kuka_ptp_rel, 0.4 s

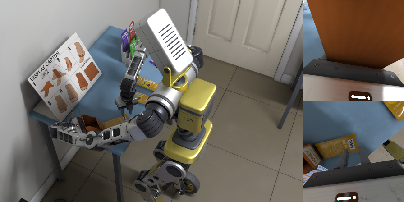R joints 77 20 -106 115 -112 76 -44, 310 -18 817, 3 4 -100, -59 -80 -5, 32. L joints 49 18 -53 31 -66 110 -122, 412 122 805, -60 -75 -27, -78 62 0, 83. Torso joints 409. Base. Camera -369 1041 2363, 29 -59 -76, -88 -47 2

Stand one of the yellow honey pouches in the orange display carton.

R: PTP_REL {A1 -3.75, A2 -1.28, A3 -2.77, A4 -4.34, A5 -3.92, A6 -3.14, A7 -1.55}
L: PTP_REL {A1 -0.03, A2 0.04, A3 0.01, A4 0.08, A5 0.01, A6 -0.02, A7 0.02}
L: GRIP(77.6)
